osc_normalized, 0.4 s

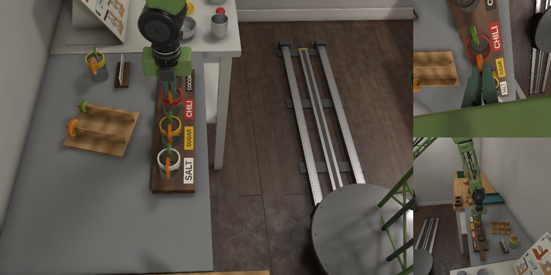R 763 -78 118, 0 0 -100, -99 -11 0, 5. Base. Camera 618 567 881, 4 -56 -83, -100 -9 1

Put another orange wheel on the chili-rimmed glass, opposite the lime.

[-0.002, -0.001, -0.052, 0.001, -0.003, 0.006, 1.00, 0.000, 0.000, 0.000]
